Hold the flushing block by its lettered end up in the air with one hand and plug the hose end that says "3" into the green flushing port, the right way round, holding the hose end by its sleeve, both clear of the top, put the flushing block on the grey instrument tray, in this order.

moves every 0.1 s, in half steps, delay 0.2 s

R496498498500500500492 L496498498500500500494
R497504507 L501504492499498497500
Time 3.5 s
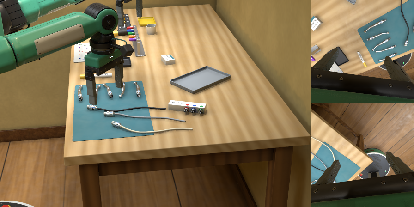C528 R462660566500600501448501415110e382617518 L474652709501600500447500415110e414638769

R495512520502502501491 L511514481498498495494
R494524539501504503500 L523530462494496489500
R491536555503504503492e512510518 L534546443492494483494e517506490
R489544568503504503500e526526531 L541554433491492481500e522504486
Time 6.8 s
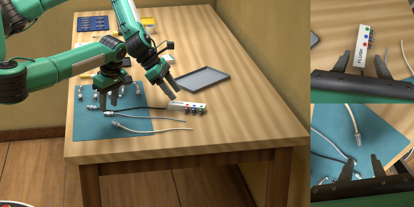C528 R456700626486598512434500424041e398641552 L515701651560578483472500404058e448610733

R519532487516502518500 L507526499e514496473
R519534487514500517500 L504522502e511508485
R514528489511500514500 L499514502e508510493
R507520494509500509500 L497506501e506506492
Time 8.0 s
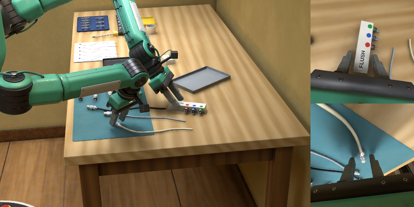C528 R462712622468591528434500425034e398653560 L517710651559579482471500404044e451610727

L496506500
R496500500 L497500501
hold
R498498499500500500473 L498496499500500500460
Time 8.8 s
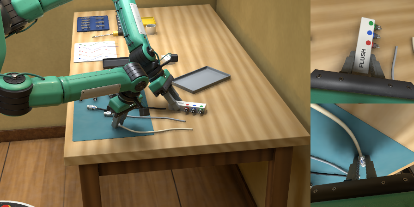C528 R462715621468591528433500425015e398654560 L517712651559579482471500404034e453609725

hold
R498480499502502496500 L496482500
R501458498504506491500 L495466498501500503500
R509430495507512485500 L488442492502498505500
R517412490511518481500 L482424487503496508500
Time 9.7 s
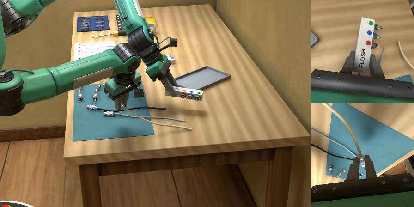C528 R467694619489591539424518437014e396646547 L514695648554583486474500403034e449597723

R531436481514524473500 L473418481504496511500
R529448478517524472500 L471416481506494511500
R528454477517524472500 L467418476507494514500
R528456477514524473500 L460424471506494516500
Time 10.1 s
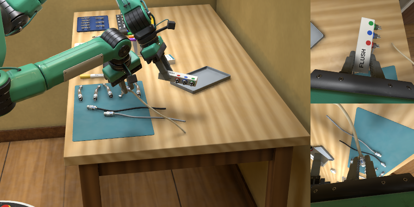C528 R474678616514586548420538454014e393641535 L508678645547588490477501403034e443586722

R528454477514524473500 L455428469507492518500e496480479
R528454477514524473500 L451432467509490519500e504490476
R528456477516524474500 L450434465508490521500e511500476
R528456475516524474500 L448434464508490521500e512500473
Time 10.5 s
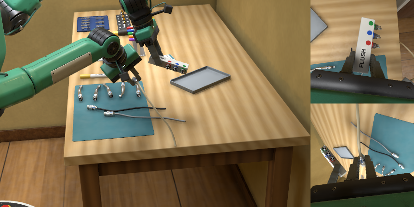C528 R481669611539576553423558474014e388641525 L499663639536593497483503402034e440578718

R529462480514524473500 L447436466508490521500e511496466
R528466486514526473500 L446438465509490524500e516500463
R526474492513524475500 L446450463509490524500e526514461
R526480496513522475500 L448464464509490524500e525512459
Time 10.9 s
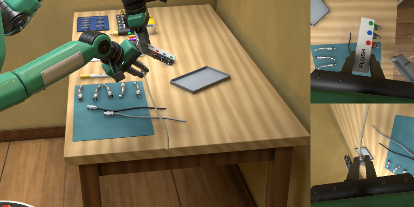C528 R488660606562560551433574495014e384641519 L489649631520598504489507401034e441577714

R520486500511518481500 L456480471507492518500e515502461
R511488500508512486500 L468488479506494511500
R502492501504506491500 L481492489502496505500
hold
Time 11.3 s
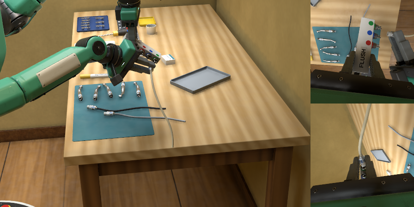C528 R494657605577546545445583511014e383644518 L479643624505599511494511401034e445578706

hold
R498498499
hold
hold
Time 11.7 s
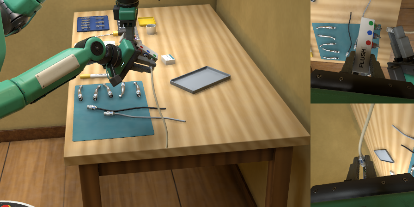C528 R494656606579543544447584513014e383646518 L478643623503599511495511401034e445577705

hold
R495500506500502500500
R494502513
R495502515500502500500
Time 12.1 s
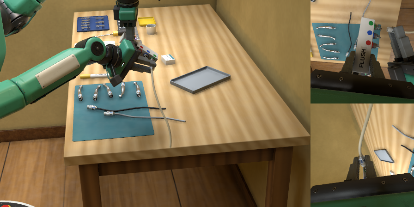C528 R494656605579543544447584513014e383646518 L478643623503599511495511401034e445577705

R495502511501504498500
R495500506
hold
hold
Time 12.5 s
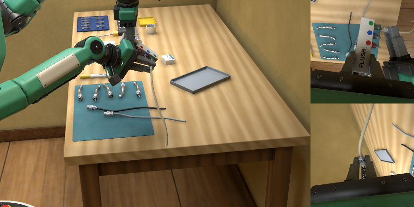C528 R494658608580543542448584514014e384648520 L478643623503599511495511401034e445577705

hold
hold
hold
hold
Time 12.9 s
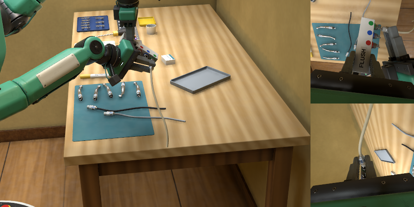C528 R494657609580542542448584514014e384648520 L478643623503599511495511401034e445577704

hold
hold
hold
hold
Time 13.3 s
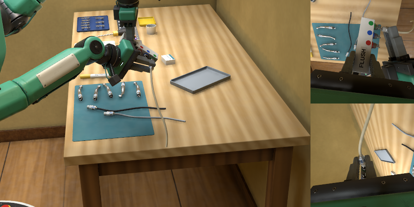C528 R494657609580542542448584514014e384648520 L478643623503599511495511401034e445577704

hold
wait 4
R497498501
R498498504498498499500
R498498505
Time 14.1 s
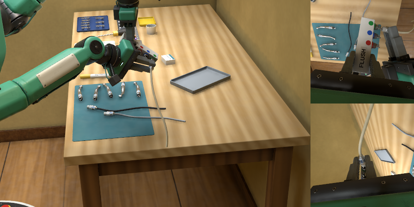C528 R494657609580542542448584514014e384648520 L478643623503599511495511401034e445577704

R497496507e505490504
hold
R497496503500500500500
hold
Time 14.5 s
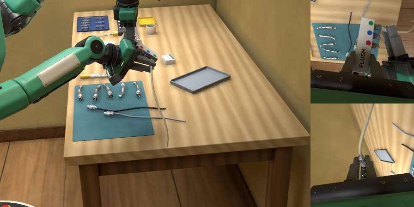C528 R494658610580543543448584513014e385647521 L478643623503599511495511401034e445577704

hold
R498498505 L497498497496504500500
R499498508502498501500 L496498494494506499500
R497496512 L495496491493506501500
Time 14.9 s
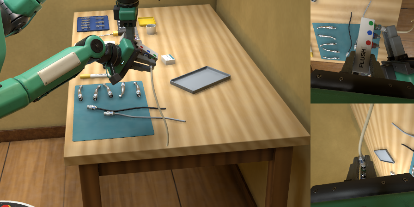C528 R494657610580543542448584513014e385647521 L478643623503599511495512401034e445577704

R497496512 L494496489493508501500
R497496516501498498500 L494496489491508500500
R498496519 L494496489490510502500
R498496519503496499500 L494496489
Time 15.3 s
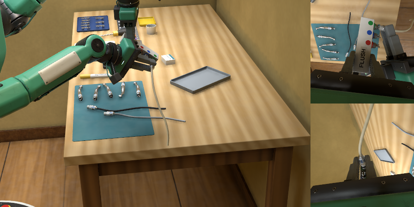C528 R494657611580543542448584513014e385646522 L478643623503599510494510401034e445578705

hold
R496498509 L493496490494504499500
R493496506500500500500 L494496495498502499500
R492498503 L495496498501500498500e506506496
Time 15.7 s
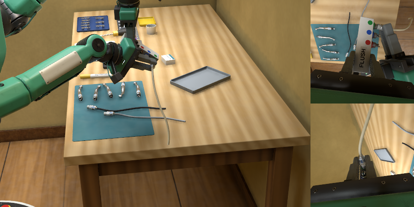C528 R494657611580543543448584513014e386647522 L478643623502599510493510401034e445578705

R494498499 L497496503503496499500e511510496
R496498498500500500500 Le508510497
L499496502501498498500
L497496501
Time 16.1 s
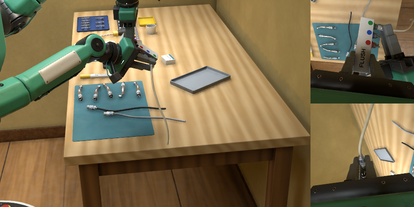C528 R494657612580543543448584513014e386646522 L478643623502599511495511401034e446579705

hold
hold
hold
hold
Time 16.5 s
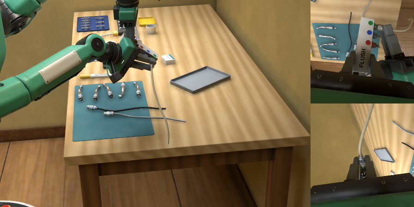C528 R494657612580543543448584513014e386646522 L478643623502599511495511401034e446579705

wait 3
R496498498 L498498499501500498500
hold
R496498500500500500520 L496498498500500500500
L496496500
hold
hold
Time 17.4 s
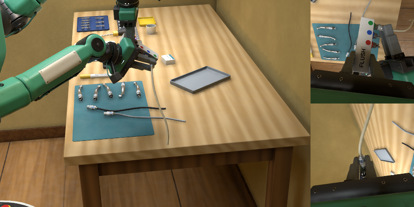C528 R494657612580543542448584513033e386647522 L478643623502599511495511401034e446579705

R493496497
R477488488
R457476479 L499498502
R435464469 L509506515500496496500
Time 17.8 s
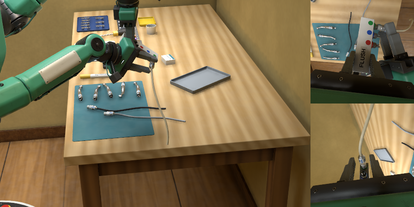C528 R494657612580543542448584513034e386646522 L478643623502599511495511401034e446579705

R427460463 L520516533501490492500
R442468472 L536528558503484488500
R465480484 L549538577504482486500
R485492495 L555542584503480484500e502532549
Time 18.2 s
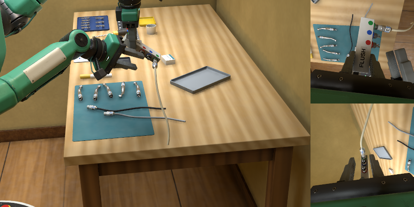C528 R482651605580543542448584513034e379645512 L480645627505599512498512401034e446580708

L555542584503480484500
L553542583505480485500
L553540583506478483500
L554538581506478483500
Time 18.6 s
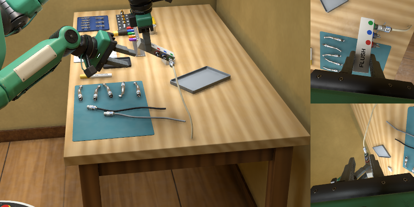C528 R478649603580543542448584513034e377644509 L494656647514598516516514402034e445587721

R496498498 L553540583505480485500
L555542584503480484500
L553540583504480482500e500536530
L555540584506478483500e501536527
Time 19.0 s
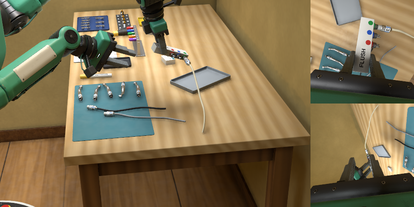C528 R478649603580543542448584513034e376644509 L504664662521595521531514406034e444591728

L553542583506478483500
L549548577504478482500
L546556573505476480500
L540566566507474479500
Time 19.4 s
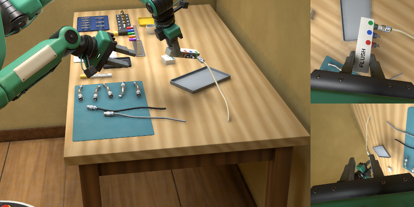C528 R478649603580543542448584513034e376644509 L516674681528592528547512413034e443599735

L537574558505470478500
L536580556506470476500
L533578554506472476500
L526562545505476480500
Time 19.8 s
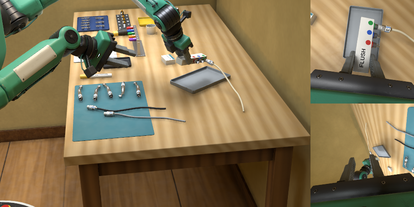C528 R478649603580543542448584513034e376644509 L526688696534586537565507424034e445605735

L518544534504482486500
L507522518501490492500
hold
L496494498501500498500
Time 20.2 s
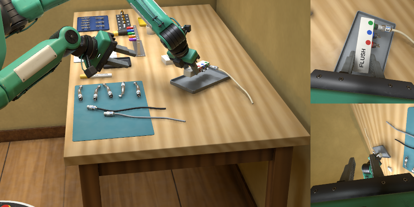C528 R478649603580543542448584513034e376644509 L532703706537580547578501437034e450610730

hold
L498496499
hold
L498506499
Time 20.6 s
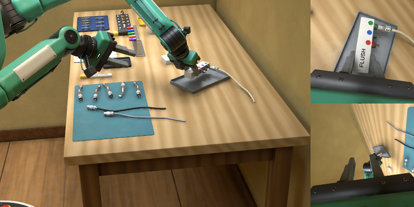C528 R478649603580543542448584513034e376644509 L533704706538580547578500438034e450610730

L497524501501502498500
L497534501
L497528501
L498514499e511502481
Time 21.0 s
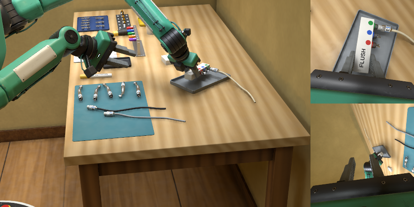C528 R478649603580543542448584513034e376644509 L533707706538579547578500437034e451611729

L496504500500502500500
hold
hold
hold
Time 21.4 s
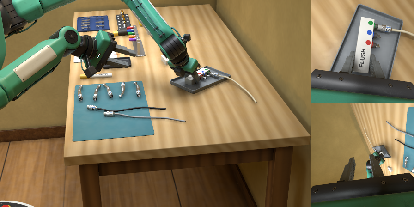C528 R478649603580543542448584513034e376644509 L533711706539579547577499437034e452612727

L497500501499500502512
hold
hold
hold
L495486498
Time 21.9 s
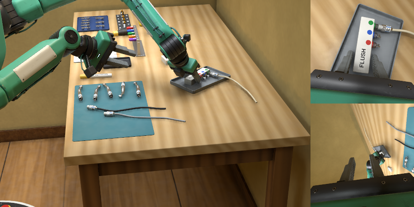C528 R478649603580543542448584513034e376644509 L533712707539579547577500437046e452612727

L492468494
L490450489500500500507
L487432485
L482420481500500500507
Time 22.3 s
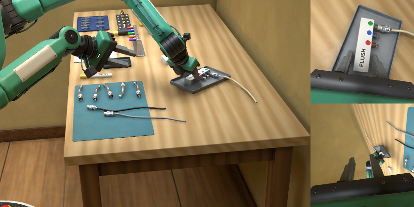C528 R478649603580543542448584513034e376644509 L532709706539580547577500436046e451611728

L481418478
L483428479
L486444483
L489464491
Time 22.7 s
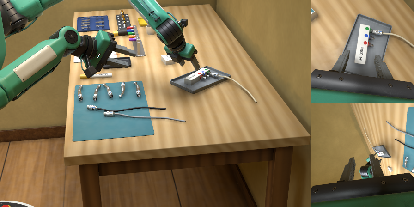C528 R478649603580543542448584513034e376644509 L529694702539580546577499436060e447605732

L494482495
hold
hold
L497498501
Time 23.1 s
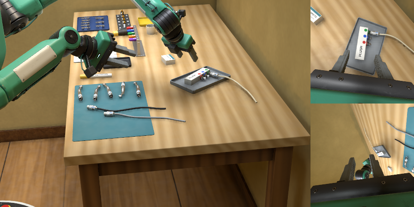C528 R478649603580543542448584513034e376644509 L527686700539580546577500436060e445602733

hold
hold
hold
hold
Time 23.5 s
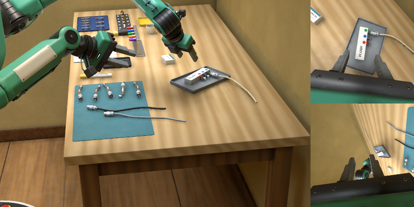C528 R478649603580543542448584513034e376644509 L528686700539580547577500437060e445602733

hold
hold
hold
hold
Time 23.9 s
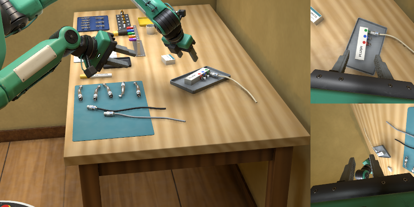C528 R478649603580543542448584513034e376644509 L528686700539580547577500437060e445602733

done
